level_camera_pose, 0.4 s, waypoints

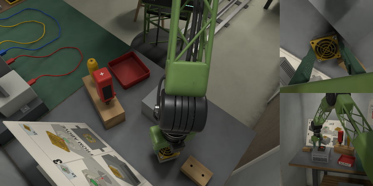R 90 633 204, 0 100 0, 96 0 29, 59. Camera 1472, 1 85 53, 100 -1 0
R523658301500600500596500529059

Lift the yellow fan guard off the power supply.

R522660301500600500596500529076
